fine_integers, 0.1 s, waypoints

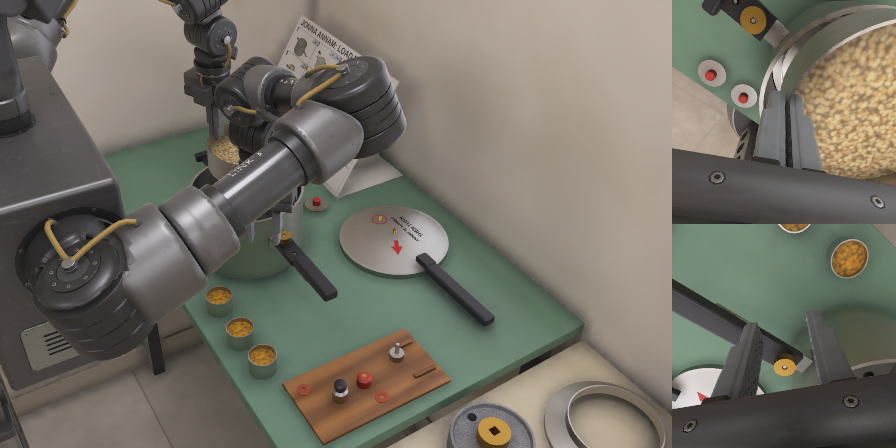R 400 21 197, 0 0 -100, -76 65 0, 35. L 447 317 237, -1 1 -100, 48 -88 -2, 2. Base. Camera -13 -851 988, 42 66 -62, 85 -52 3
40029,2059,19700,13197,-28508,56,3547,44682,31749,23688,-30298,-7670,68,164,0,0,0

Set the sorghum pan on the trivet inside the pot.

40071,2110,19644,13072,-28552,65,3547,44192,30351,22257,-30948,-5510,-16,44,-11,0,-2
